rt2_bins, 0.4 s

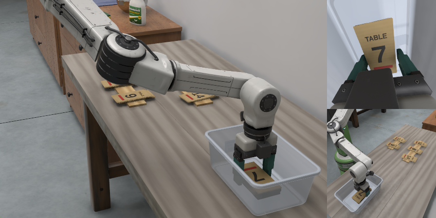R 728 -452 816, 0 0 -100, -100 3 0, 76. Base. Camera 113 -1283 1498, 36 82 -44, 92 -40 0

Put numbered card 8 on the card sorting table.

0 128 128 151 128 128 128 50 128 128 128
